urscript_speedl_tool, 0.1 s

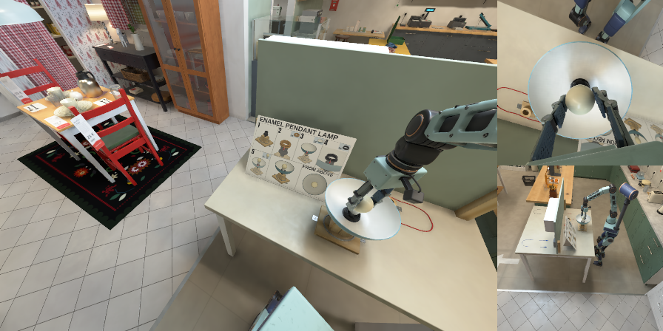R 362 468 272, 0 100 1, -99 0 -12, 57. Base. Head 48 47. Camera 669, 0 73 68, 100 0 0

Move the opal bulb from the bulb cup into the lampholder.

speedl(in_tool([0.000, 0.000, 0.000, 0.00, -0.01, 0.04]), a=5)
rq_move(127)
set_base([0.000, 0.000, 0.00])
set_head([0.00, 0.00])
